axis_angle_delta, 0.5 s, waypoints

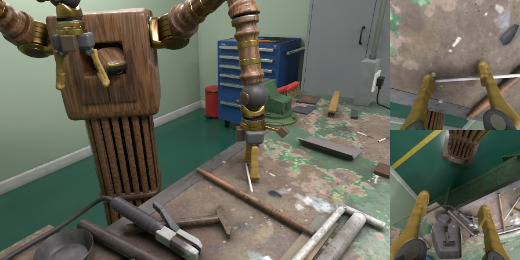R 365 -3 1136, 0 0 -100, 0 100 0, 100. L 398 436 869, 5 -2 -100, 99 -10 5, 89. Camera 1095 242 1304, -91 5 -40, 7 100 -5

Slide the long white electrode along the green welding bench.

right position: 0.0 0.0 0.0; rotation: 0.35 -0.94 -0.04 0.1
left position: -0.1 -0.1 2.0; rotation: 0.11 -0.03 -0.99 2.5
